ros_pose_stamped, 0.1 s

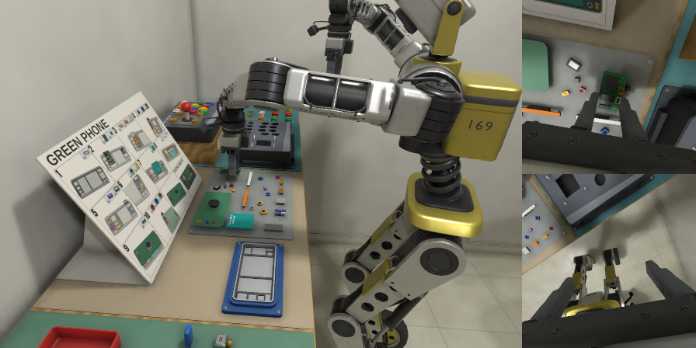R 299 -166 271, 0 0 -100, 0 -100 0, 110. L 517 93 36, 1 0 -100, 25 -97 0, 33. Base. Camera 118 894 496, 32 -82 -47, -93 -37 2
right_pose: {position: {x: 0.2990, y: -0.1655, z: 0.2715}, orientation: {x: -1.000, y: 0.000, z: 0.000, w: 0.001}}
right_gripper: {position: 0.1100}
left_pose: {position: {x: 0.5174, y: 0.0932, z: 0.0360}, orientation: {x: -0.992, y: -0.124, z: -0.004, w: 0.002}}
left_gripper: {position: 0.0328}
base: {forward: 0.0000, left: 0.0000, turn_left: 0.000}

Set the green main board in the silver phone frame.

right_pose: {position: {x: 0.2989, y: -0.1654, z: 0.2715}, orientation: {x: -1.000, y: 0.000, z: 0.000, w: 0.000}}
left_pose: {position: {x: 0.5003, y: 0.1196, z: 0.0414}, orientation: {x: -0.992, y: -0.126, z: -0.001, w: 0.002}}
left_gripper: {position: 0.0235}
base: {forward: -0.0001, left: 0.0000, turn_left: 0.000}
